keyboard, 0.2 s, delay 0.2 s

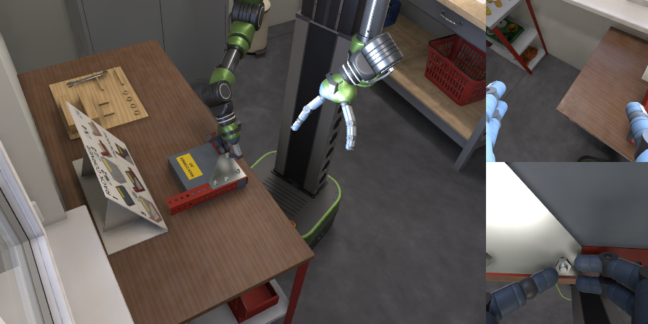R 0 1165 1082, 0 100 1, -61 -1 79, 15, tips 0 -17 129, 12 16 130, -12 15 130. L 234 795 816, -27 77 -59, -85 11 52, 126, tips 0 75 145, 12 -74 147, -12 -74 147. Base. Camera 1229, 3 74 67, 100 -4 0

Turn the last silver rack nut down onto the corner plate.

R> a2 q24
